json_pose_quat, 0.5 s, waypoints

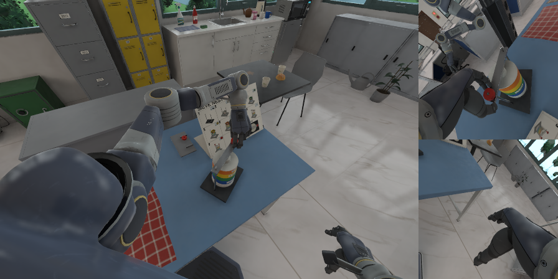R 353 -267 902, 0 1 -100, 100 0 0, 96, tips 15 -12 123, 21 102 125, 4 107 125, -12 107 122, -28 105 102. L 533 165 1019, 0 0 -100, 79 62 0, 42, tips 15 -18 124, 24 -75 125, 6 -75 125, -10 -41 65, -22 -39 59. Base. Head 30 48. Camera 102 40 1511, 58 33 -75, 50 -87 0
{"right": {"position": [0.353, -0.267, 0.902], "rotation": [0.002, -0.706, -0.709, -0.002], "gripper": 0.096, "thumb": [0.015, -0.012, 0.123], "index": [0.021, 0.102, 0.125], "middle": [0.004, 0.107, 0.125], "ring": [-0.012, 0.107, 0.122], "little": [-0.028, 0.105, 0.102]}, "left": {"position": [0.533, 0.165, 1.019], "rotation": [0.002, -0.437, -0.900, -0.001], "gripper": 0.042, "thumb": [0.015, -0.018, 0.124], "index": [0.024, -0.075, 0.125], "middle": [0.006, -0.075, 0.125], "ring": [-0.010, -0.041, 0.065], "little": [-0.022, -0.039, 0.059]}, "base": [0.000, 0.000, 0.000], "head": [0.522, 0.839]}

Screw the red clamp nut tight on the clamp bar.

{"right": {"index": [0.021, 0.106, 0.123], "little": [-0.028, 0.105, 0.101]}, "left": {"position": [0.532, 0.165, 1.019], "rotation": [0.004, -0.283, -0.959, 0.000], "thumb": [0.015, -0.019, 0.124], "index": [0.024, -0.076, 0.125], "middle": [0.006, -0.076, 0.125], "ring": [-0.010, -0.041, 0.066], "little": [-0.022, -0.039, 0.058]}}
